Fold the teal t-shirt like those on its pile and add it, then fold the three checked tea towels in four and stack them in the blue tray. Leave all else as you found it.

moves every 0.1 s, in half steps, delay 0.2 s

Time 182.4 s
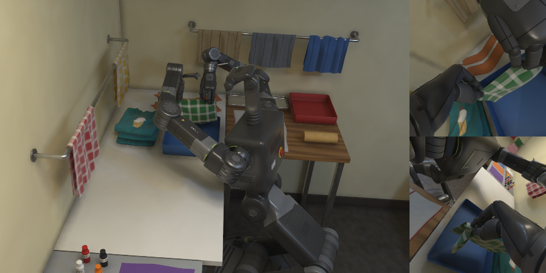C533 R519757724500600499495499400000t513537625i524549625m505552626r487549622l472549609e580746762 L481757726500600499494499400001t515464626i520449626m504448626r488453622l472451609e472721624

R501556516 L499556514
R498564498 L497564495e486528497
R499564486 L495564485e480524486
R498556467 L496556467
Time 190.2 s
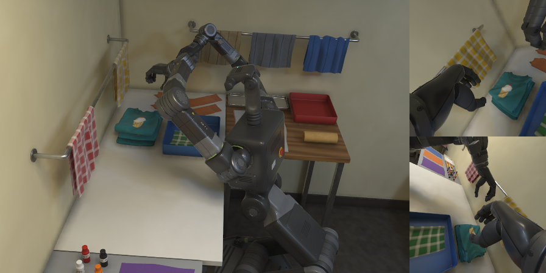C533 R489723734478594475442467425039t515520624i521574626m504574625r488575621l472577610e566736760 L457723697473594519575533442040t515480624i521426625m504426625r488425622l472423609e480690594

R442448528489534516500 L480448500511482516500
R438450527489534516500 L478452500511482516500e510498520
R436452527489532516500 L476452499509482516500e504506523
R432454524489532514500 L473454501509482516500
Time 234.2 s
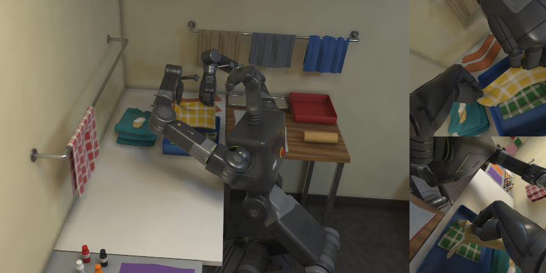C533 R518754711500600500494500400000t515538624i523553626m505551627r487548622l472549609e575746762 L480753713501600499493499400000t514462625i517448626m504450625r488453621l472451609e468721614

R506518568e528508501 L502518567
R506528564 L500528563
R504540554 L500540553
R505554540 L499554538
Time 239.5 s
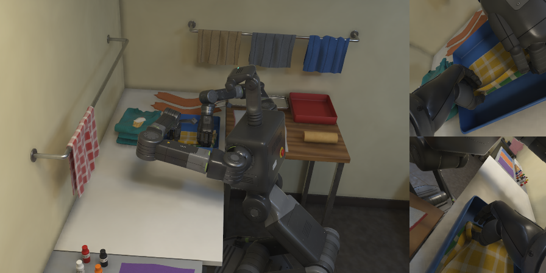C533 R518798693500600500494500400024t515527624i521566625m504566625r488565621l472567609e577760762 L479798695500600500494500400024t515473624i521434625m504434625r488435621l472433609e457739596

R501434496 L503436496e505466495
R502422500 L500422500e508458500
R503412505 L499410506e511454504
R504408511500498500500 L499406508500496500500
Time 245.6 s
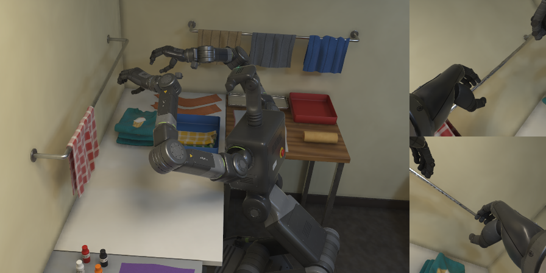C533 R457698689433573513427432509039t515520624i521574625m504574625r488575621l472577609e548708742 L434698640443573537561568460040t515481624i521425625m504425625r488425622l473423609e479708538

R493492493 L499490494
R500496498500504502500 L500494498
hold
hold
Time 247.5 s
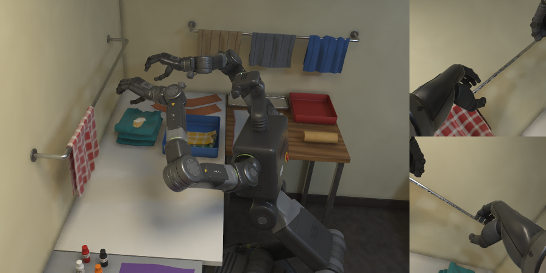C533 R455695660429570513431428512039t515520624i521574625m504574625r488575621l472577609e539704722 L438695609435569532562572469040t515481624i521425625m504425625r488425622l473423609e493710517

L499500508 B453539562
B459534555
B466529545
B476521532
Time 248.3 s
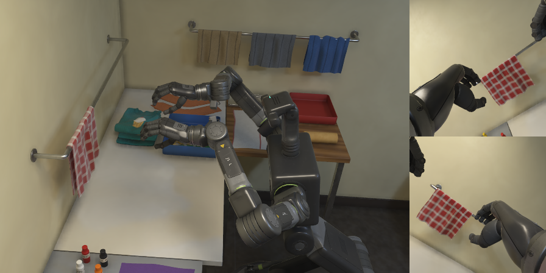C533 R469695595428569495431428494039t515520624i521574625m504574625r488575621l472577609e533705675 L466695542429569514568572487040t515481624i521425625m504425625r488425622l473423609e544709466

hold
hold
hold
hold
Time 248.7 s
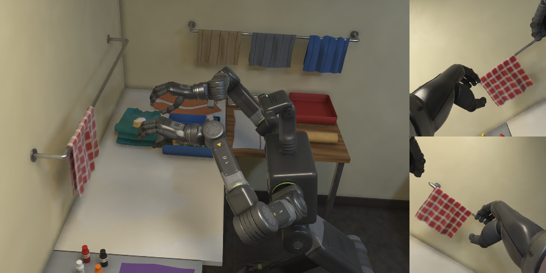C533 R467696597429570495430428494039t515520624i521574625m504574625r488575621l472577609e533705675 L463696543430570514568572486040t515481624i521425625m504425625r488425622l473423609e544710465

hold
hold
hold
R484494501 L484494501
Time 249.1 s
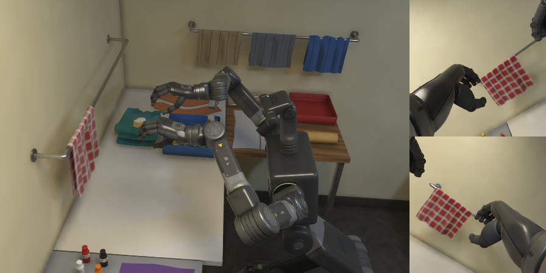C533 R467696596429570495430428494039t515520624i521574625m504574625r488575621l472577609e533705675 L464695543429569514568572486040t515481624i521425625m504425625r488425622l473423609e544710465

R460492499500500502500 L460492499
R433492500 L433492500500500502500
R419490499500500502500 L419490499
R409486497e475508469 L409488499e465496532
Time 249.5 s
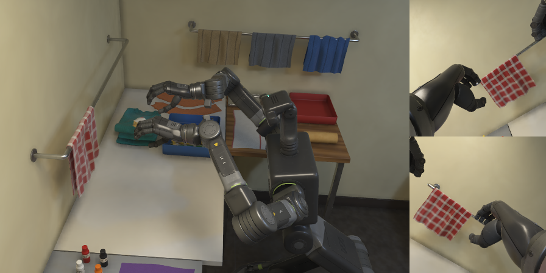C533 R462695596428569495431428494039t515520624i521574625m504574625r488575621l472577609e532705674 L459695543429569514568572486040t515481624i521425625m504425625r488425622l473423609e542710466

R405486496499500504500e476508463 L407484499501500504500e463494536
R407484499499500506500e475508459 L407484499e460494541
R409486499e474512454 L409486497e457498543
R415488498499500504500e474510452 L415486498e463498544
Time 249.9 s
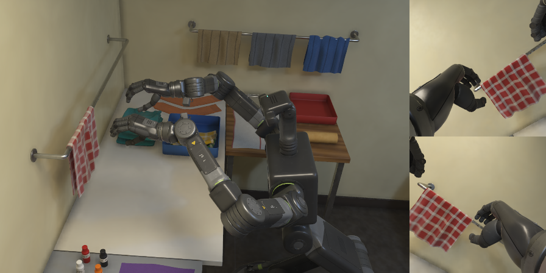C533 R443693595428569495431428494039t515520624i521574625m504574625r488575621l472577609e527707667 L440693542429568515567573486040t515481624i521425625m504425625r488425622l473423609e535709472

R425488498499500504500 L425488498501500504500
R441488499 L439488501
R455490500499500504500 L453490501
R475492501 L475492501
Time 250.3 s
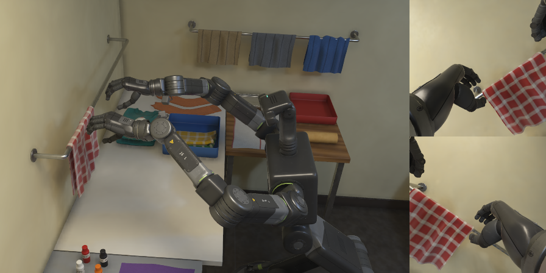C533 R426691595427568494432427495039t515520624i521574625m504574625r488575621l472577609e522709658 L422691541428568515566574487040t515481624i521425625m504425625r488425622l473423609e528708481

R491496502 L494494501
hold
hold
hold
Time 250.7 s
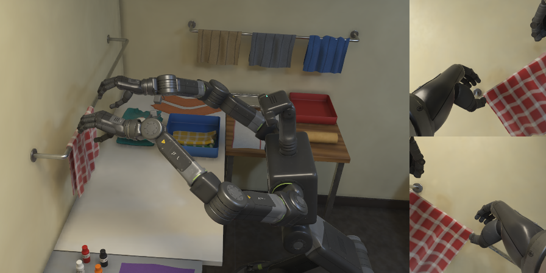C533 R420690594426567494433426495039t515520624i521574625m504574625r488575621l472577609e520710653 L417690541427567515566574487040t515481624i521425625m504425625r488425622l473423609e524709485

R489502502500500498500 L489502502
R477506504501500496500 L477508504499500496500
R467514502499500494500 L466514506497500493500
R463518503499500494500 L462518505497500493500
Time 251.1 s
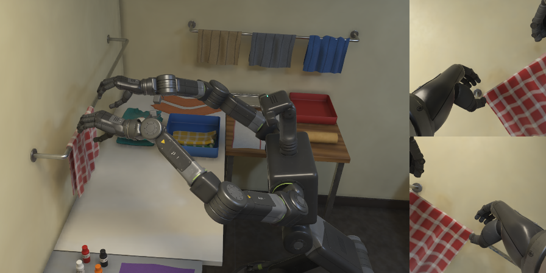C533 R420690595426567494433426495039t515520624i521574625m504574625r488575621l472577609e520710652 L417690541427567515566574487040t515481624i521425625m504425625r488425622l473423609e524709486

R460522505501500494500 L460520505499500494500
R460524505501500494500 L460524505499500494500
R465526504 L464524506
R471526503 L471526505e483510523
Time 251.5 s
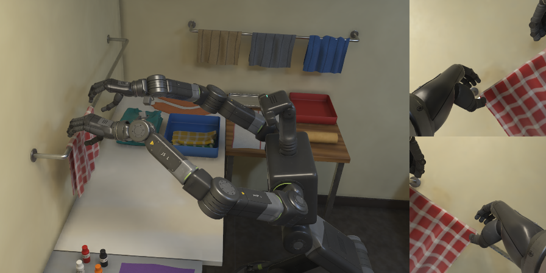C533 R412694595429571494430429494039t515520624i521574625m504574625r488575621l472577609e518712646 L409694542431571514569571486040t515481624i521425625m504425625r488425622l473423609e519710492

R479524504 L479524504
R485520503 L486518501
R495508503 L493510503
R500502502
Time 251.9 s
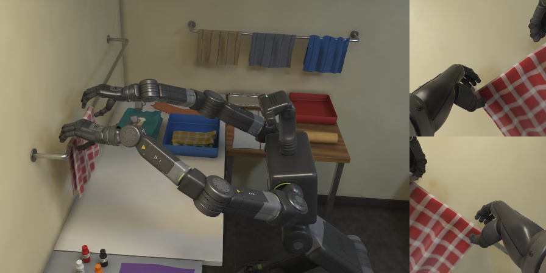C533 R405701595431572495428431494039t515520624i521574625m504574625r488575621l472577609e516715640 L402701542432572514570570486040t515481624i521425625m504425625r488425622l473423609e516712496

hold
hold
hold
Rt500504500i500496500m500496500r500496500l500497500 Lt500496500i500503500m500503500r500504500l500504500
Rt500505500i500495500m500495500r500495500l500495500 Lt500495500i500504500m500504500r500505500l500505500
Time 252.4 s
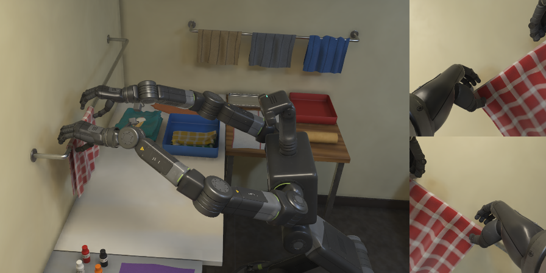C533 R404701595431572495429430494039t515520624i521574625m504574625r488575621l472577609e515716640 L401701542432572514570570486040t515481624i521425625m504425625r488425622l473423609e515713497

Rt500505500i500495500 Li500504500m500504500r500505500l500505500
Rt500504500i500495500m500495500r500495500l500495500 Lt500496500i500504500m500504500r500505500l500505500
Rt500504500i500495500m500495500r500495500l500495500 Lt500497500i500504500m500504500r500505500l500505500
Rt500504500i500495500m500495500l500495500 Lt500497500i500504500m500504500r500505500l500505500
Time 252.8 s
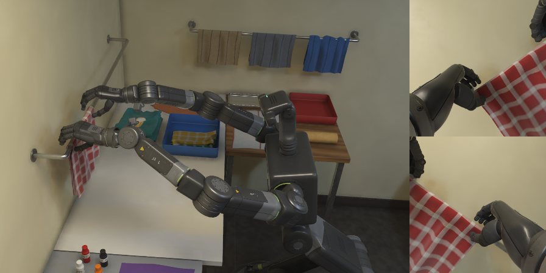C533 R404702595431572495428430494030t515524624i521569625m504570625r488570621l472572609e515716640 L401701542432572514570570486032t515476624i521429625m504429625r488430622l472428609e515713497

Rt500504500i500495500m500495500r500495500l501495500 Lt500497500i500504500m500504500r500505500l500505500
Rt500504500i500495500m500495500r500495500l501494500 Lt500497500i500504500m500504500r500505500l500505500
Rt500505500i500495500m500495500l500494500 Lt500496500i500504500m500504500r500505500l500505500
Rt500505500i500495500m500495500r500495500l500495500 Lt500496500i500504500m500504500r500505500l500505500
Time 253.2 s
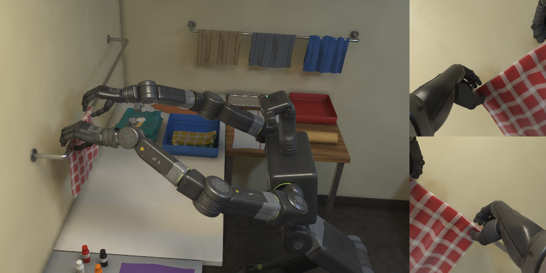C533 R404702595431572495428430494020t515528625i521563625m504564625r488564621l472566609e515716640 L401701542432572514570570486024t515473624i521434625m504434625r488436622l472435609e515713497

R504498503t500506500i500495500m500495500r500495500l500495500 Lt500496500i500504500m500504500r500505500l500505500
Rt500505499i500494499m500495500l500494500 Lt500495500i500505500m500504500r500505500l500505500
Rt500503499i500492499m500494499r500495500l500494500 Lt500494500i500505500m500505500r500505500l500505500
Ri500496499m500493499r500495500l500494500 Lt500493499i500505500m500505500r500505500l500505500
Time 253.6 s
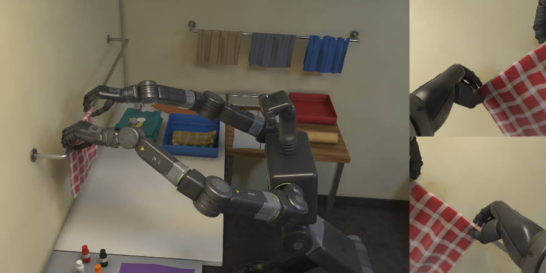C533 R404701595430572495429430494016t515528626i521560626m504559626r488558622l472559609e515716640 L401701542432572514570570486018t515472625i521439625m504439625r488442622l472441609e515713497

Rt500507499m500497499r500494500 Lt500497499i500506500m500505500r500505500l500505500
Rt500513497i499493497m501496498 Li500507500m500506500r500503500l501505500
Rt501519495i499491497m501495497 Lt500497499i500508499m500507499r500500499l501505500
Rt501521494i499489496m501494497r501496498 Li500510498m500507499
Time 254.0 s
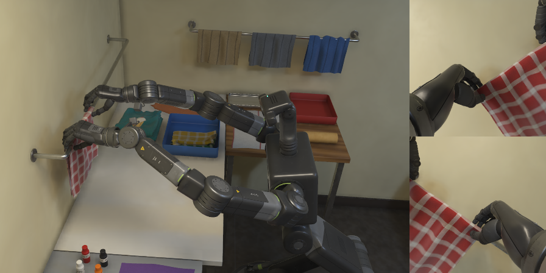C533 R404701595430571495429430494015t515528625i521559626m503557627r487555623l472553610e515716639 L401701542431571514570570486016t515472625i521441627m504442626r487447622l472447609e515713497

Rm500494497r501495498 Lt500491498i499508497m500504497r500502499l500501500
Lt501484496i499511496m501505497r500501500
Rr500496498 Lt501479494i498513495m501507496l500501500
Lr500501500l500501500
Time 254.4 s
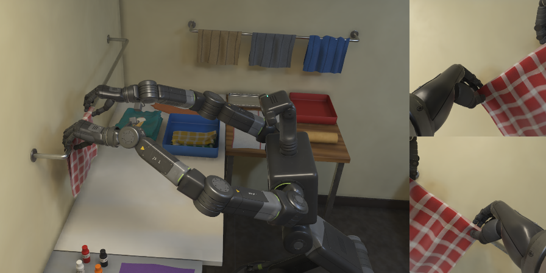C533 R404701595430571495429430494014t516529625i521559626m504557626r487555623l472552609e515716639 L401701542431571514570570486015t515473625i522443627m503444627r487447621l473451609e515713497

Lt501485497i499511497m500506498
Lt500487497i500510497
L500504502
hold
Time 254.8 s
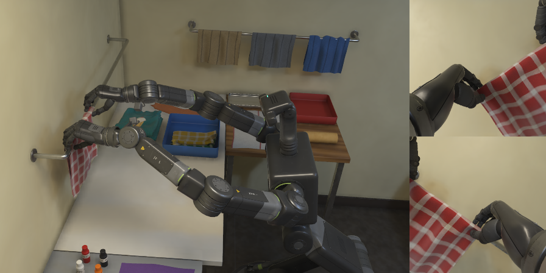C533 R404701595430571495429430494014t516529625i521558626m504557626r487554622l472552609e515716639 L401701542431571514570570486014t515472625i521443627m504443627r487448622l472451609e515713497

hold
hold
hold
hold
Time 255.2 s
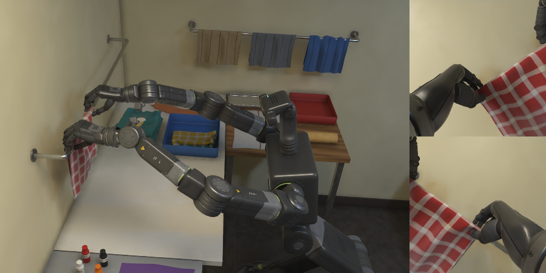C533 R404701595430571495429430494013t516529625i521558626m504557626r487554622l472552609e515716639 L401701542431571514570570486014t515472625i522443627m504443627r487448622l472451609e515713497

hold
hold
hold
hold
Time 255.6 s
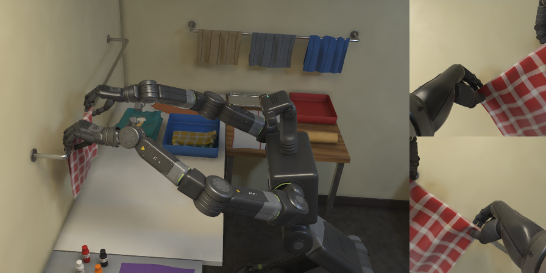C533 R404701595430571495429430494013t516529625i521558626m504557626r487554622l472552609e515716639 L401701542431571514570570486014t515472625i522443627m504443627r487448622l472451609e515713497

hold
R502502502 L502504502
R504500503 L504500503
R504498503 L506498501
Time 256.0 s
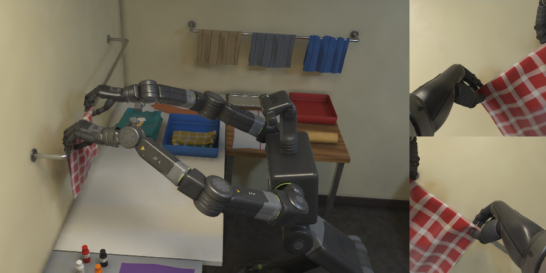C533 R405701595430571495429430494013t516529625i521558626m504557626r487554622l472552609e515716639 L401701542431571514570570486014t515472625i522443627m504443627r487448622l472451609e515713497

R504498503 L506498501
R504498503 L506498501t501488497i499510497
R501500504i500496499 L502500502t501491498i499508498r500501500
R503498505 L504500503t501492498i499507498
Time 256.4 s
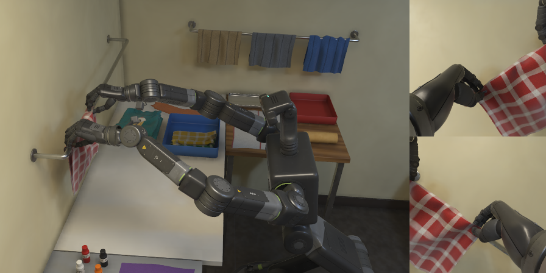C533 R406700595430571494429430494001t516538623i521552624m504555625r487551621l472552609e516716640 L403699542431571514570570486002t515465624i521448626m504447625r487449621l472451609e516713497

R506496503 L506498501t501490497i499507497m500503498
R507494503i500494498m500496499l500499500 L506496501t501489497i499508497m500504499r500501499
R508492501 L506494501t501487496i499509496r500502499
R510490502 L508492501m501504499
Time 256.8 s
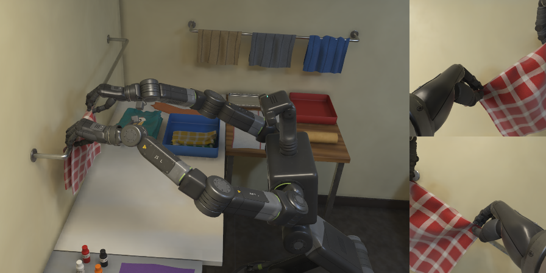C533 R406700595431572495428430494000t516539623i521553625m504555625r487551621l472552609e516715641 L403699542432572514570570486000t515464624i521449626m504448625r487450621l472451609e516712496

R510490502t501511496 L510492502t501487496
R512490502i499494498m501495498e504488501 L512490500
R512490502e504490501 L512488500m500504498
R514488503 L514486501
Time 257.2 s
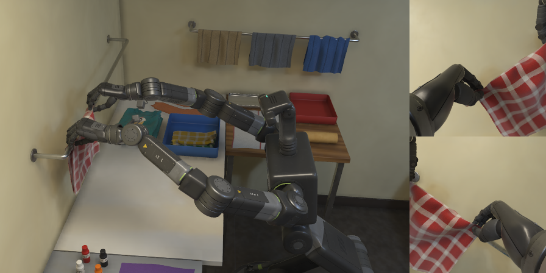C533 R407698595430572495429430494000t516539623i522553625m504555625r487551621l472551609e516715641 L404698542432572514570570486000t515463624i521449626m505448625r487452620l472451609e517712496

R516486503l500499500 L516484503
R516486503 L516484501
R516486503 L516486501
R514488503 L514488501
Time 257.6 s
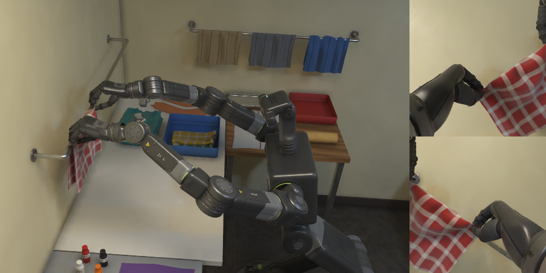C533 R409696595430572495429430494000t516539623i521553625m504554625r487551621l472551609e517713643 L406696542432572514570570486000t515463624i521448626m504448625r487452620l472451609e518711494

R512490502 L510490502
R508494501
L504496503
hold
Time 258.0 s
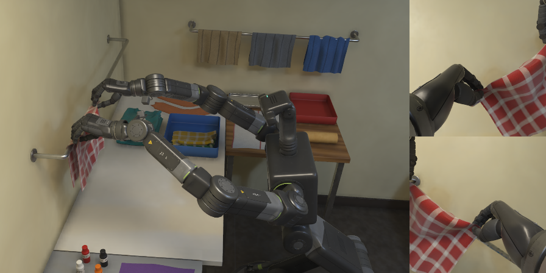C533 R411694595430572495429430494000t516539623i521553625m504553625r487551621l472550609e518712644 L408694542432572514570570486000t515463624i521448626m504448625r487452620l472451609e519710493

hold
hold
hold
hold
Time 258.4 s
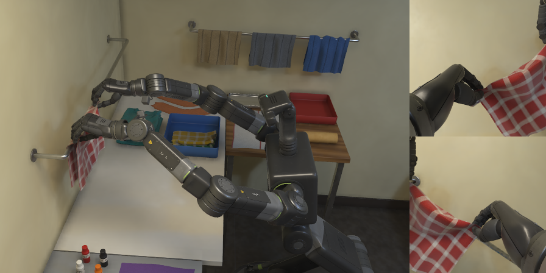C533 R411694595431572495428430494000t516539623i521553625m504553625r487551621l472550609e518711644 L408694542432572514570570486000t515463624i521448626m504448625r487452620l472451609e519710494

R504498503
hold
hold
hold
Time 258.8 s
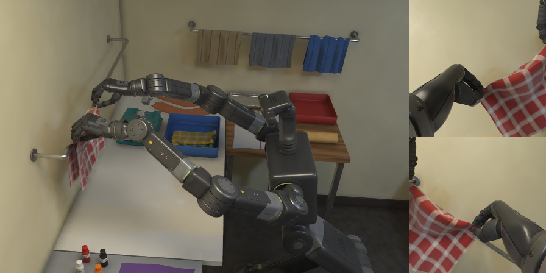C533 R411694595431572495429430494000t516539623i521553625m504553625r487551621l472550609e518711644 L408694542432572514570570486000t515462624i521448626m504448625r487452620l472451609e519710494

hold
hold
hold
hold
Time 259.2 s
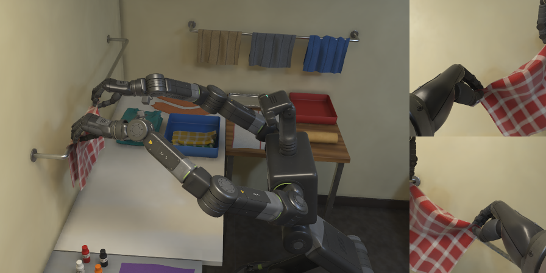C533 R411694595431572495428430494000t516539623i521553625m504553625r487551621l472550609e518711644 L408694542432572514570570486000t515462624i521448626m504448625r487452620l472451609e519710494

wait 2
R516484501 L516484501500500498500
R528470501500500498500 L529470499
R545454500 L545452496498500498500
R555448500501500496500 L554448496498500498500
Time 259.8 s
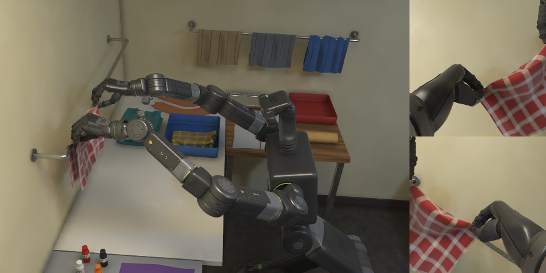C533 R412694595431572495428430494000t516539623i521553625m504553625r487551621l472550609e518711644 L408694542432572514571569486000t515463624i521448626m504448625r487452620l472451609e519710493

R561446501 L562444497498500498500e529470489
R567446502499500496500 L565448498499500496500
R572450505e528468526 L573450502500500498500
R578454509500500500500 L576454508
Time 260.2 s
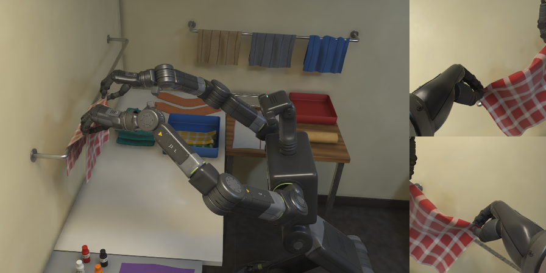C533 R421684594432573495427432494000t516539623i521553625m504553625r487551621l472550609e521706646 L418684540433573514572568485000t515463624i521448626m504448625r487452620l472451609e524705491

R578460519 L579460515500500502500
R576466527499500504500 L577466523499500504500
R573478536 L573480532e530484483
R569498544500500502500 L570496540502500502500e527486485
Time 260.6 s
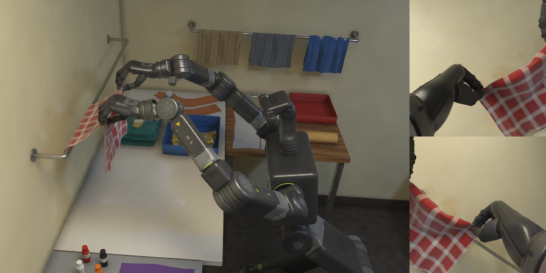C533 R434676595432573495427432494000t516539623i521553625m504553625r487551621l472550609e527700653 L431676541433573514572568486000t515463624i521448626m504448625r487452620l472451609e531700486

R559524546 L557524543e519496483
R546548545 L545548543
R531566542 L533564543
R521572541e514536566 L522570543
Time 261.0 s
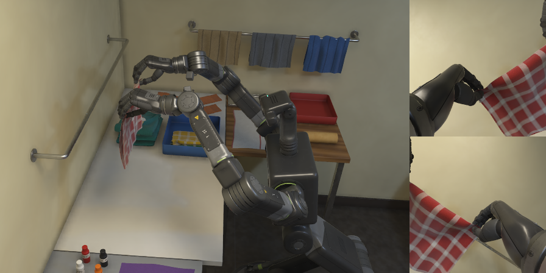C533 R449674603430572495429430495000t516539623i521553625m504553625r487551621l472550609e532700666 L446675548432572514570570486000t515463624i521448626m504448625r487452620l472451609e536698483

R513572541 L512572543498500498500
R504570543501500494500 L504570543499500496500
R495572546501500492500 L495570546497502493500e478506518
R488570544500500492500 L487570546498502491500e475506524
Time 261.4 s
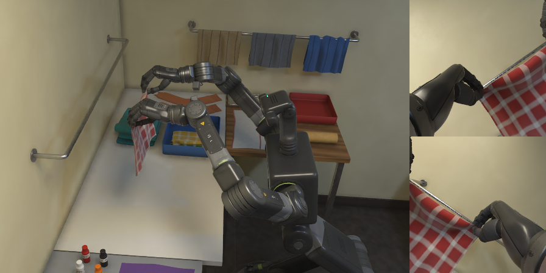C533 R454688612430572495429430495000t516539623i521553625m504553625r487551621l472550609e535707680 L450688556432572514570570486000t515463624i521448626m504448625r487452620l472451609e535700481

R482568543499500494500 L484570544500500492500e473508525
R480568541501500494500 L480568541499500494500e469512527
R478568539501500492500 L477568538499500494500e468514529
R475568538501500492500 L475568538499500494500e465516532
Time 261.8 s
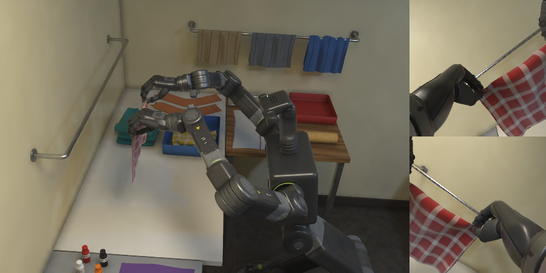C533 R452703620434575495425434495000t516539623i521553625m504553625r487551621l472550609e536716688 L448703566436575513574566485000t515463624i521448626m504448625r487452620l472451609e530702485

R473570536501500492500 L473568536499500494500e465518532
R471568535501500494500 L471568535499500494500
R468568531500500492500 L467568533497500493500
R462566529500500492500 L463566532497500493500
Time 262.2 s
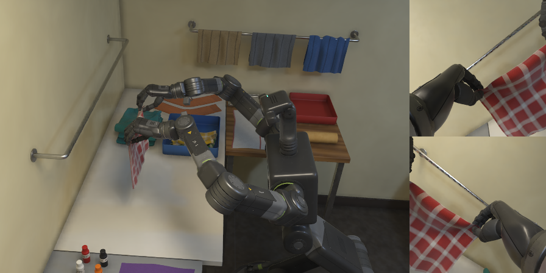C533 R447716628437578495422437494000t516539623i521553625m504553625r487551621l472550609e537724694 L444716572439578513576563485000t515463624i521448626m504448625r487452620l472451609e524705491

R460562527500500492500 L460562527500500492500
R458558527501500492500e494520501 L459560523500500492500e471524537
R461552521501500494500 L462552519499500494500e477518534
R464546518501500494500 L464546518499500496500
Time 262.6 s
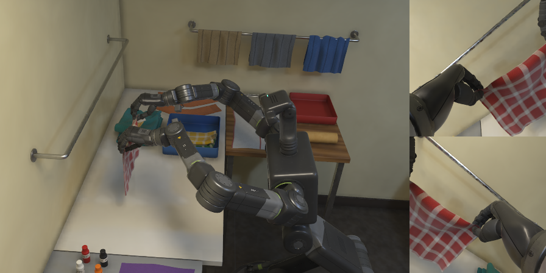C533 R440730634442581495419442494000t516539623i521553625m504553625r487551621l472550609e536731696 L436730579443581511580558483000t515463624i521448626m504448625r487452620l472451609e517710498

R469538513 L469538514499500496500
R474528509501500496500 L473530511
R485514505 L485516503500500498500
hold
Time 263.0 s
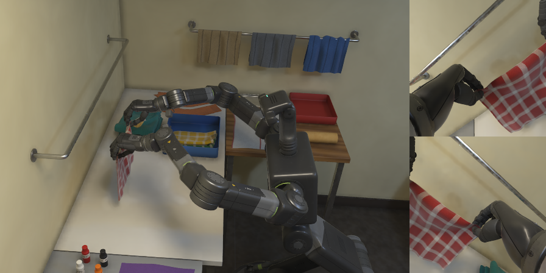C533 R431742639446584496416446494000t516539623i521553625m504553625r487551621l472550609e534734695 L428742584447584511583554483000t515463624i521448626m504448625r487452620l472451609e512714504

L503496496
R505496497
hold
hold
